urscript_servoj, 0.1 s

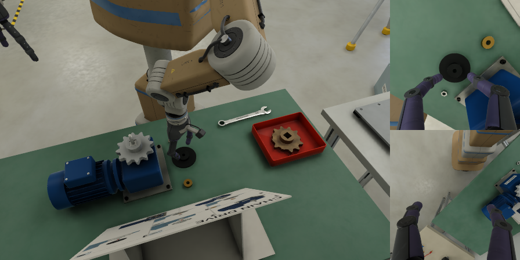R joints 122 24 -103 107 -82 27 82, 362 -190 339, 0 0 -100, 0 100 0, 126, tips 0 -74 146, 0 74 147. L joints 82 40 -123 121 -59 -24 -11, 256 275 55, 0 0 -100, 100 5 0, 49, tips 0 33 146, 0 -33 146. Torso joints 656. Base. Camera 604 595 718, -51 -38 -77, -54 84 -6
servoj([2.1226, 0.4236, -1.7895, 1.8697, -1.4383, 0.4790, 1.4231]) # right
rq_move(0) # right
set_thumb([0.000, -0.074, 0.146]) # right
set_index([0.000, 0.074, 0.147]) # right
servoj([1.4362, 0.6950, -2.1526, 2.1141, -1.0270, -0.4275, -0.1844]) # left
rq_move(156) # left
set_thumb([0.000, 0.033, 0.146]) # left
set_index([0.000, -0.033, 0.146]) # left
set_torso([0.656])
set_base([0.000, 0.000, 0.0000])

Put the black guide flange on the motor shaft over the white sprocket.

servoj([1.4023, 0.6831, -2.1548, 2.0757, -1.0024, -0.4408, -0.2078]) # left
rq_move(157) # left
set_index([0.000, -0.032, 0.147]) # left
set_base([0.000, 0.000, 0.0003])
